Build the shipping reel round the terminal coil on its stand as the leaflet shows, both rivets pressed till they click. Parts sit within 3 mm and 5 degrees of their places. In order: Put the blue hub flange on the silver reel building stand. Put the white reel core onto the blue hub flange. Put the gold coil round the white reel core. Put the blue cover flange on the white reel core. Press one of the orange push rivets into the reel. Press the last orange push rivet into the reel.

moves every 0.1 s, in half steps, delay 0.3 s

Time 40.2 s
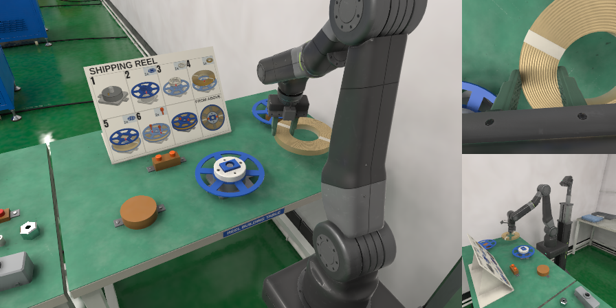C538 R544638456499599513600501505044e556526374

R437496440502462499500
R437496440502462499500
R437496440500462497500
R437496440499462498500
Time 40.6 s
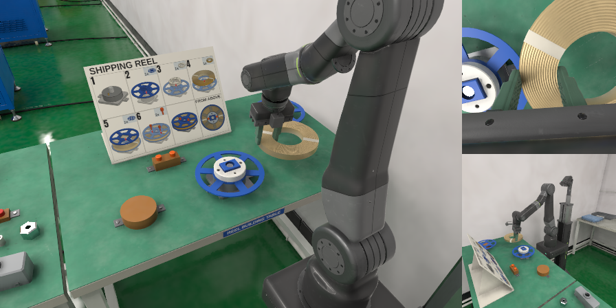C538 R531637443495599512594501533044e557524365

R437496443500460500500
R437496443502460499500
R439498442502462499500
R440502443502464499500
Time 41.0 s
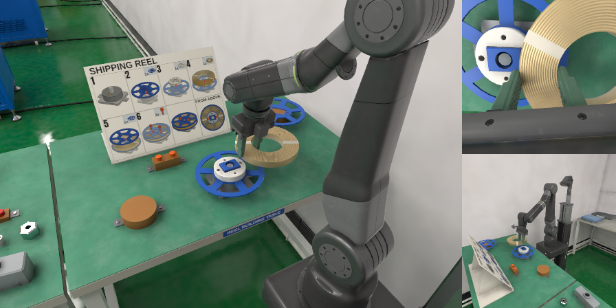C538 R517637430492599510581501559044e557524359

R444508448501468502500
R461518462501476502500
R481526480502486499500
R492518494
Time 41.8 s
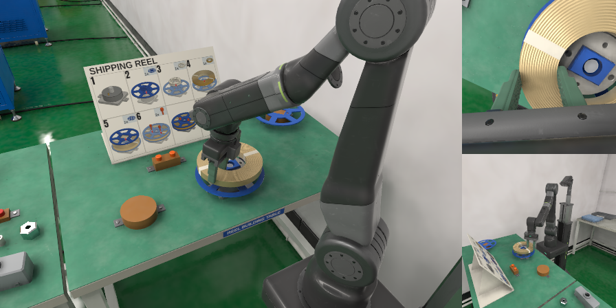C538 R497642412488599505550502587044e553524358

R503496500504500499500
hold
R503496500
hold
hold
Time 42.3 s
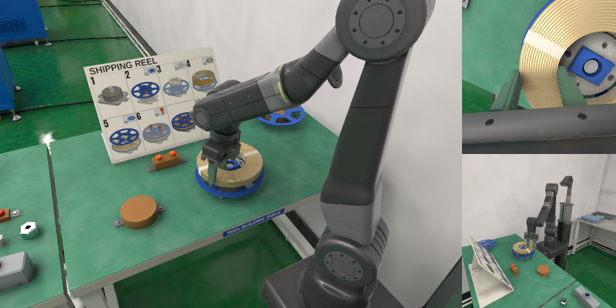C538 R497642412488599506550501587044e553524358

R501498502
R501502502503500497500
R503504503505502496500
R503506503
R503508500502500499500
R502508499
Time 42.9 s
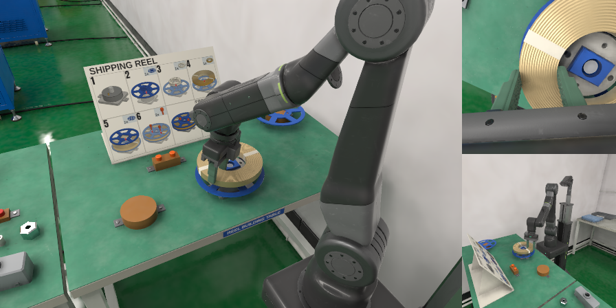C538 R497643413488599506550500587044e552524358

R500504500500500500500
R501500502498500501500
R503500503497500503500
R503500500495500504500
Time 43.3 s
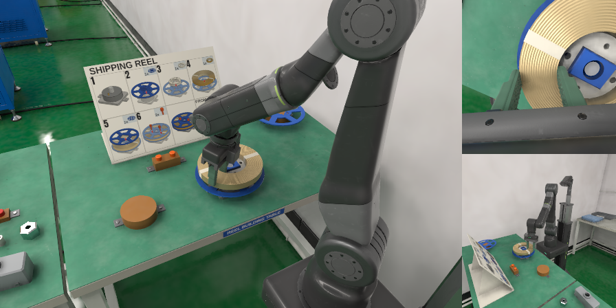C538 R497645413489599506550500586044e550524359

hold
hold
hold
R502502499498500501510
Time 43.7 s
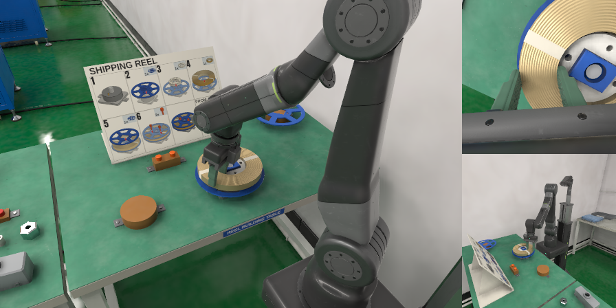C538 R497646413486599502550505586044e550525361

R502500499
R502492499
R504482502502502499500
R510470518502510499500
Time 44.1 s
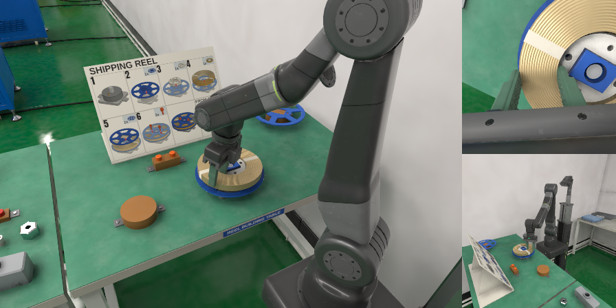C538 R497646413485599501550506586045e550525361

R519464539503518500508
R533476561506524501500
R540492576508532501505
R542500582508536501500
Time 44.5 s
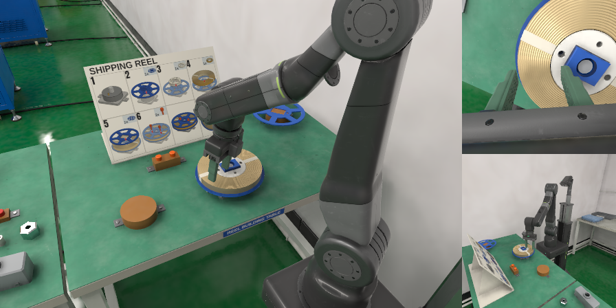C538 R498641416486599503554505584061e552524360

R544500583508536501506
R544500583510536499500
R542500582510534499505
R542498582508534501500
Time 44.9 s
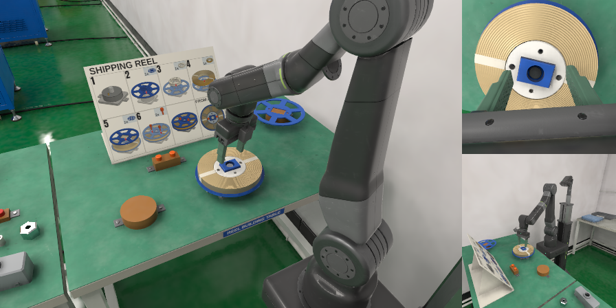C538 R507639432487599511573502568073e553524362

R544498583510536502505
R544500583511536501500
R544500581510536499505
R544500581508536501500
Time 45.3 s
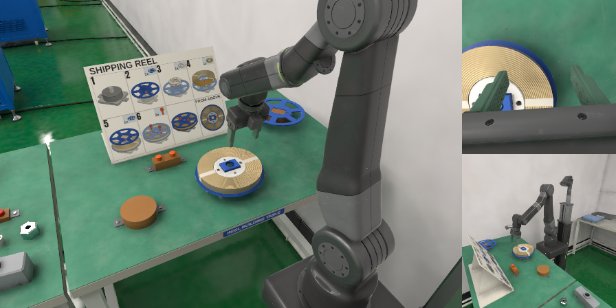C538 R516639451491597520588499547083e551526370

R544500581508536501506
R544498581510536499500
R544498581510534499505
R544498581508534501500
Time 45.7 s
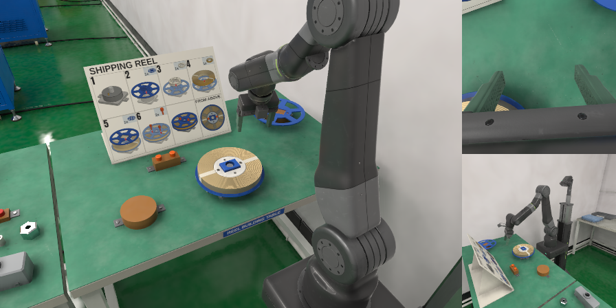C538 R526639469497596528598497521094e549528379

R545500579508536501511
R545500579508536501500
R545500579510534499500
R545510582510532499500
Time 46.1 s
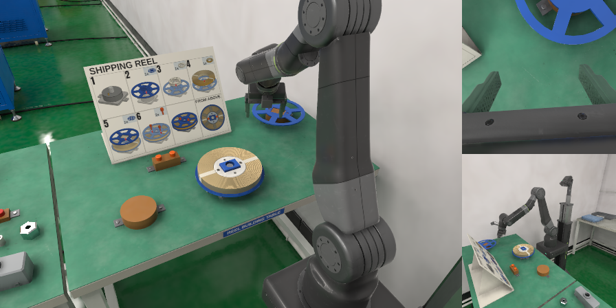C538 R536639487505594534600497494108e548532390

R546522584508530501500
R540534573506522501500
R532540557506512501500
R522534536503506500500
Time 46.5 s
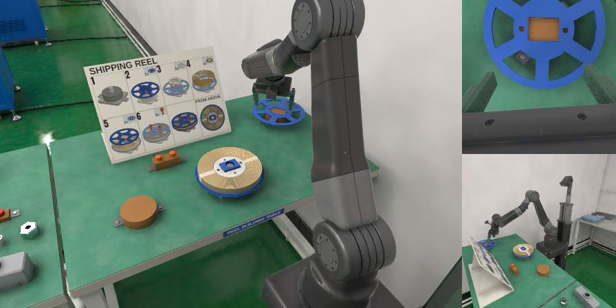C538 R546641505513592537595499469110e548539403

R511524519
R504510507
hold
hold
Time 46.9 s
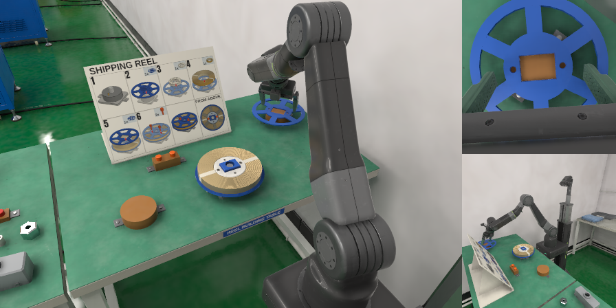C538 R552649517516591537592500460110e548547415

hold
hold
hold
R499498496
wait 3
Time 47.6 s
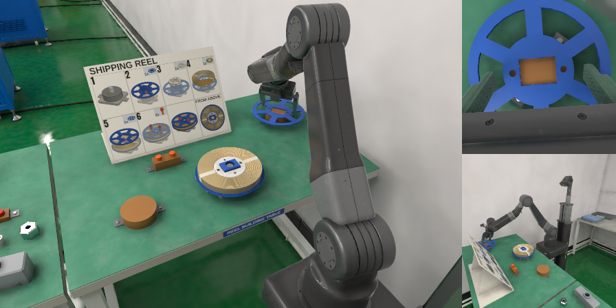C538 R552650517516591538592500460110e548548417

R501506507502500499500
R503516516
R503522513503500500500
R504518505
R502508499
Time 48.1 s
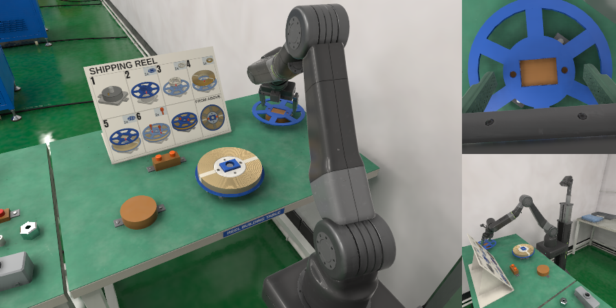C538 R552650518517591538592500460110e548549417

hold
hold
R499498498500500500460
R499498498500500500460
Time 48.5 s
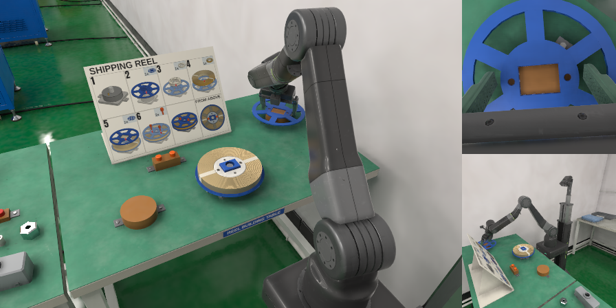C538 R553654520517591539592500460110e548551420

R500498497500500500460
hold
R502498499500500500460
R500498500500500500490
R499498498500500500490
R500498497500500500490
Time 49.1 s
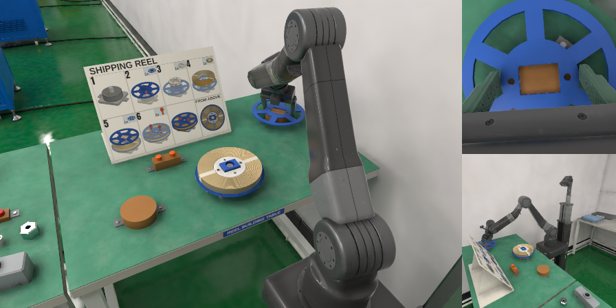C538 R553655520517591539592500460099e548551420

R500498497
hold
hold
hold
hold
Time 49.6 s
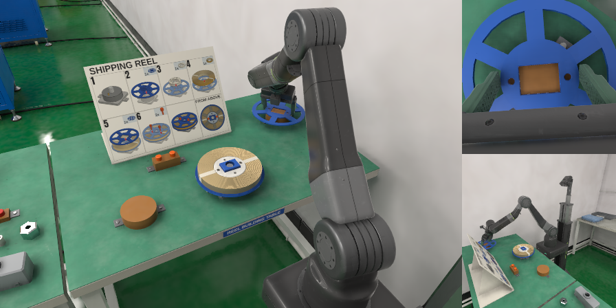C538 R553655520517591539592500460099e548551420

R500490497
R501478494498500501500
R499450493
R494430487500498500500
R478436458500488500500
R464456429500480500500
R457478414500478500500
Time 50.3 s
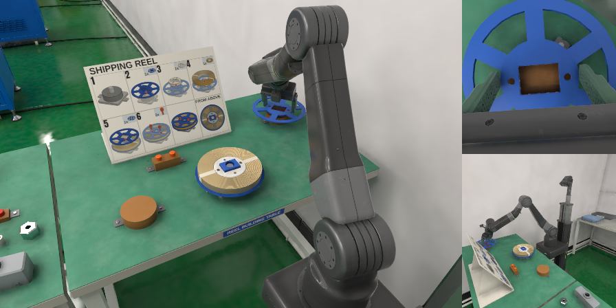C538 R553649519516591538592500460099e548549418

R451492410500476500500
R451498410500474500500
R452498408500474500500
R453498406498476501500
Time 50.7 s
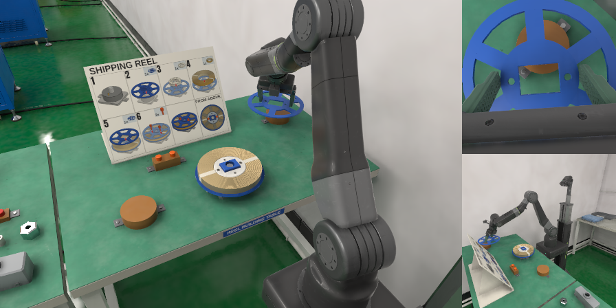C538 R546640506511591540596500472099e548539404

R452498408498476501500
R453498409500474500500
R453498409500474500500
R452498408498476501500
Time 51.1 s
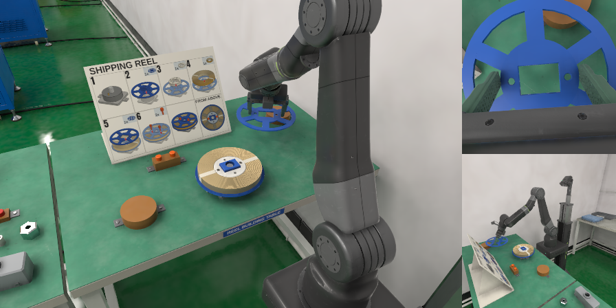C538 R535639486503591542600500491099e548532389

R452498408498476501500
R453498406498474501500
R454498408498474501500
R453498409500474500500
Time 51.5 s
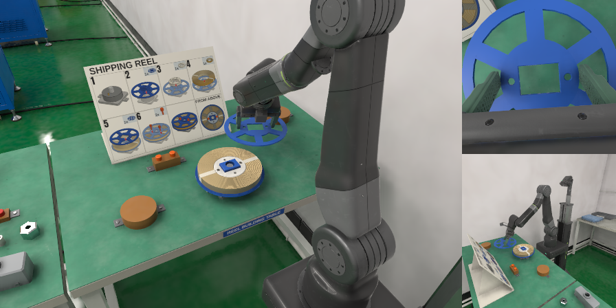C538 R525639466496591542599500510099e550527375

R453498409500476500500
R454502413498476501500
R459508422498478501500
R471516443498484501500
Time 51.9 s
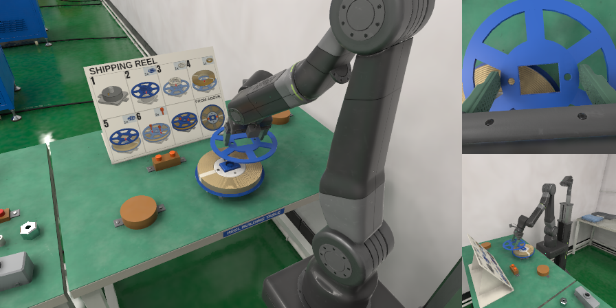C538 R514639446488591540596500530099e554524363

R484522469498492501500
R494516490
hold
hold
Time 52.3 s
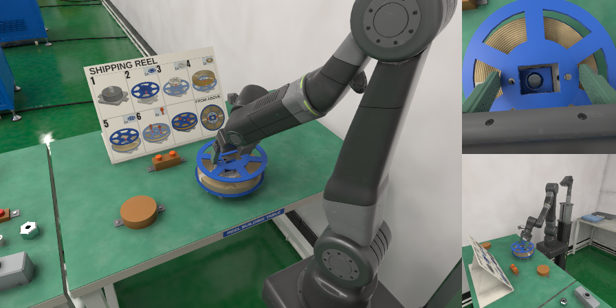C538 R506641430481591538590500544099e557523356

hold
R500498500
hold
R500500503
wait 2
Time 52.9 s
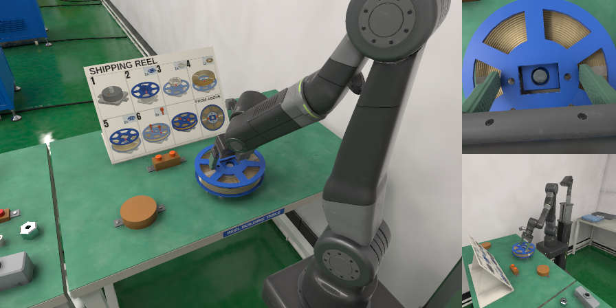C538 R505643428481591537589501545099e556524357

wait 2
R502502499502498499500
R503506500
R501508502
R500510500
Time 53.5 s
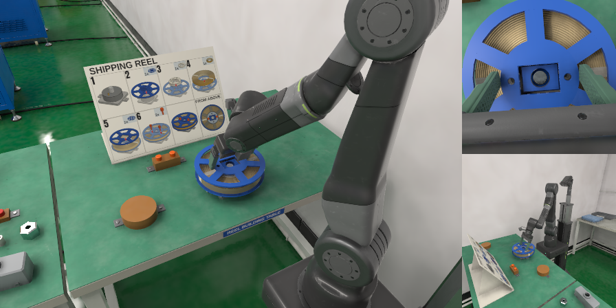C538 R505643429481591537589501545099e556524357

R502510499
R502508499
hold
hold
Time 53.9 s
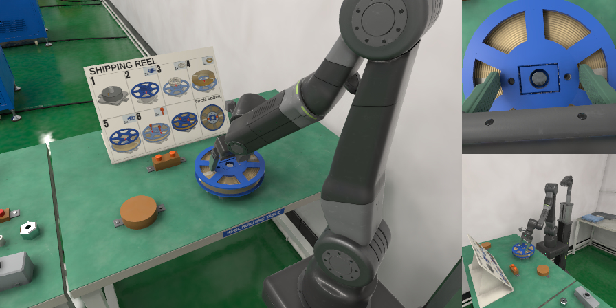C538 R505645429481591537589500546099e554524359

R502502499500500500511
R500500497
R499492498
R497482500498500501503
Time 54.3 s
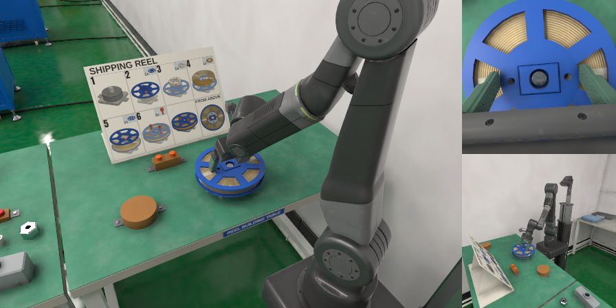C538 R505646429481591538589500546099e553524359

R478466505498494501500
R452458514499488498469
R423472523499480498500
R402492529499474498460
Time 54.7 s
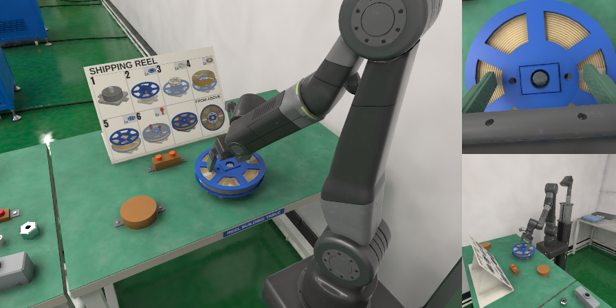C538 R505644429480591537589500545110e555524358

R393500532500472500469
R392500530500474500463
R395504530498474501500
R397512529498476501500
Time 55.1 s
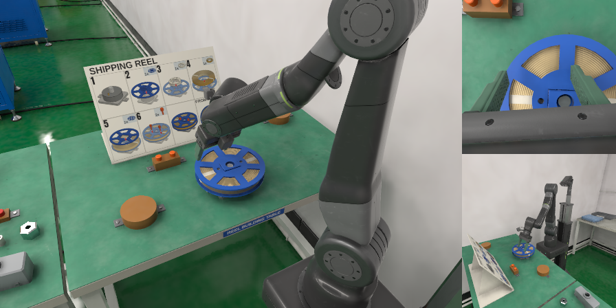C538 R489638433476591534582500558069e549525362

R408526527500482500500
R423534523500488500500
R449530517
R471520509
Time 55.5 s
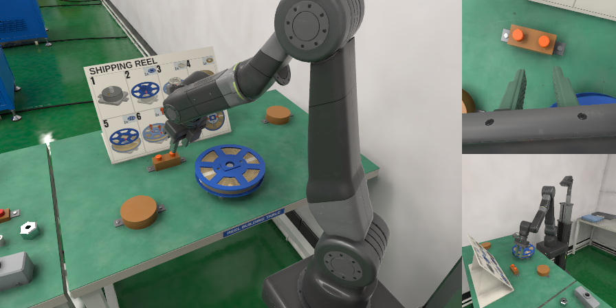C538 R465640440471592528569500572032e533530371

R490508503
R500502500
hold
hold
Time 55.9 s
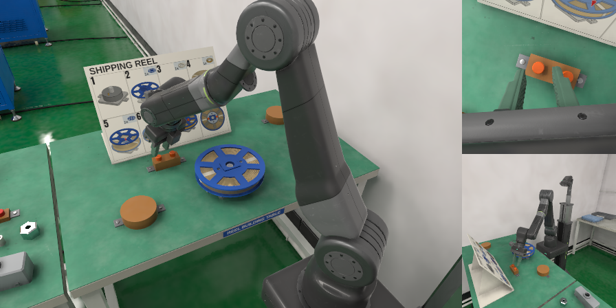C538 R453647444470592526565500576032e522536377

hold
hold
R503498497
R505498496
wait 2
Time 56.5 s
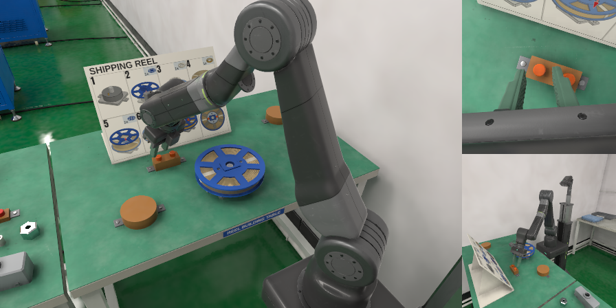C538 R452647444469592526565500576032e522536377

hold
R494512508
R486524514501498502500
R489528512
R495522504
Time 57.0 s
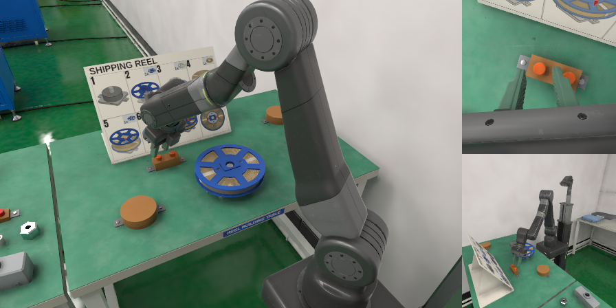C538 R452647444469592526565500576032e522536377

R500512500
hold
hold
R503498500500500500467
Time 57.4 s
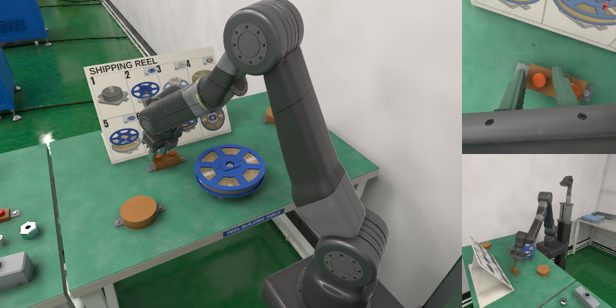C538 R450653446469591526564500576032e518539380

hold
R502498499
hold
hold
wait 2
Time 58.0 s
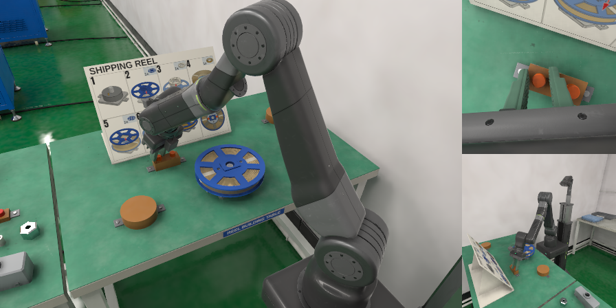C538 R450653446469591526564500576017e517540381

hold
R503470497
R503440497
R509414495
R519408492497502500500
R552426478
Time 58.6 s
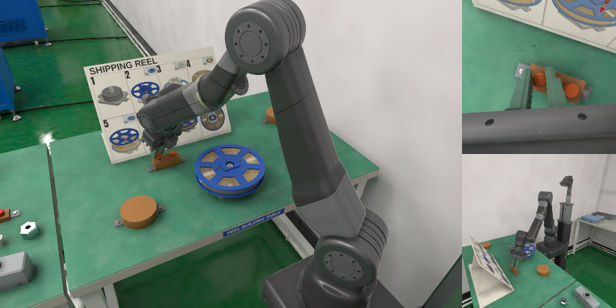C538 R450649446469591526564500576016e519539380

R583458462500504500500
R598480455500506500500
R602492454500506500500
R602498454500506500500
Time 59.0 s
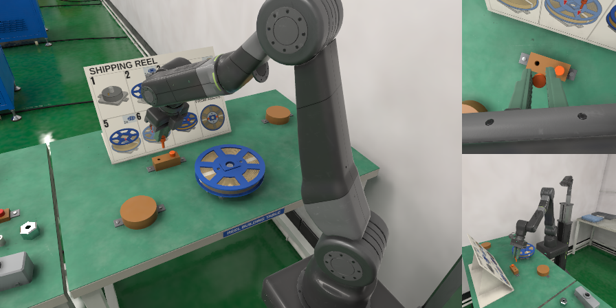C538 R458633443469592526565501576016e530532373

R601500452
R597504453500504497500
R589510460500506497500
R561520473
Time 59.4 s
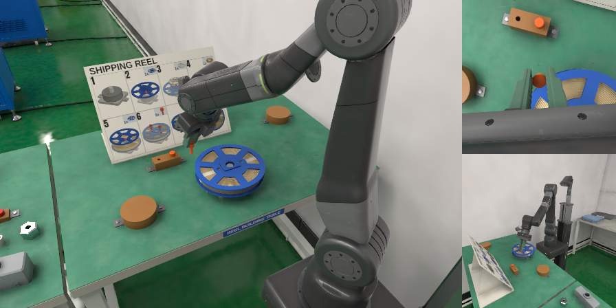C538 R477631434469591527568501573016e547525362

R531526484
R510518494
hold
R500500500
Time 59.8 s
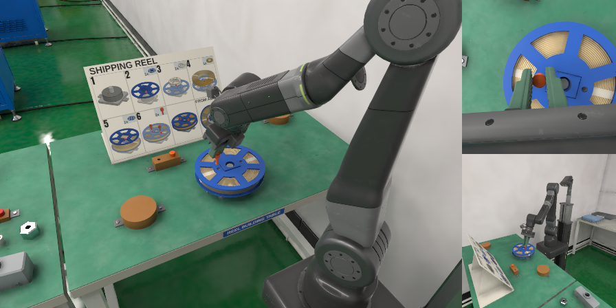C538 R496634425471591528571501571016e560523354

hold
hold
hold
R500500500
R498502501
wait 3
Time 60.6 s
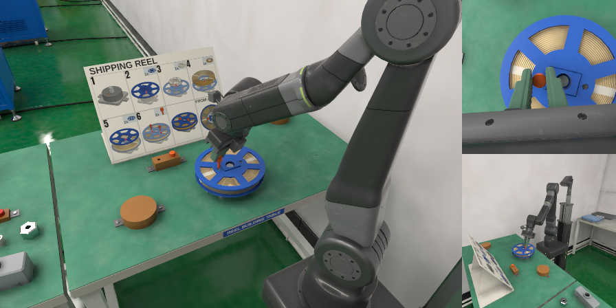C538 R497636424471592528571500571016e560523354

R500502500
R501506502
R503510500
R502510499
R500510500
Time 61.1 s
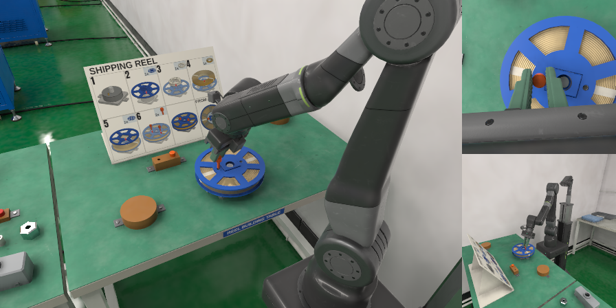C538 R496636425471591528571500571016e559523354

R500512500
R502512499
R502510499
R500510500
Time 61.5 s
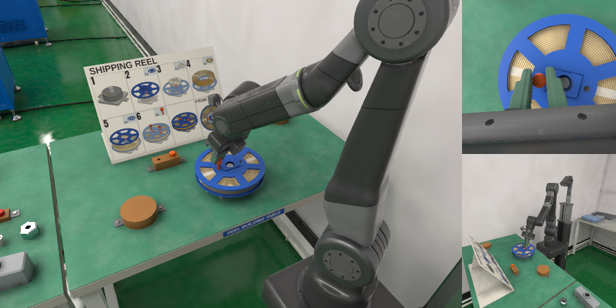C538 R496639425471591528571500571016e557523356

R500512500
R502512499
R502510499
R500510500
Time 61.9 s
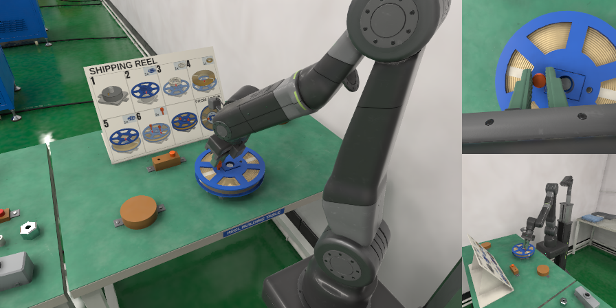C538 R496641425471591528571500571016e556524357

R500510500
R502512499
R502516499
hold
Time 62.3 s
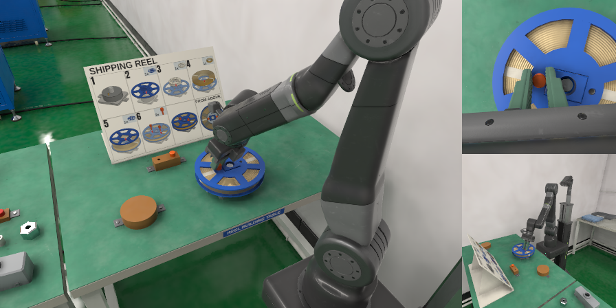C538 R496644425471591528571500571016e554524358

hold
R502510499
R502506499
R502500499
R502496499
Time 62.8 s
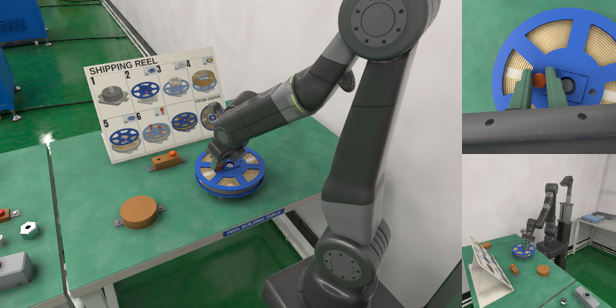C538 R496644425471591529571500571016e554524358

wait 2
R502498499500500500512
R500500497
R500490497
R497478503
